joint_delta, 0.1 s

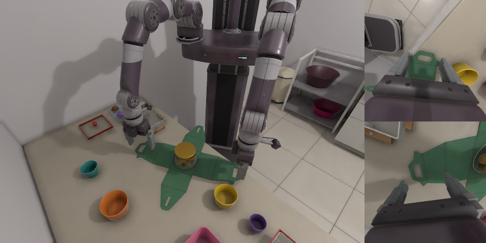R joints 14 68 9 77 8 25 -17, 512 -290 54, 2 5 -100, 7 100 5, 94. L joints -8 60 36 51 0 34 -84, 528 122 47, 0 0 -100, 100 -4 0, 76. Torso joints 825. Base. Camera 1015 53 666, -72 -23 -65, -27 96 -4

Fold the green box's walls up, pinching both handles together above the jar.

R497508498493483502523500 L500498502502499496483500 B500500500
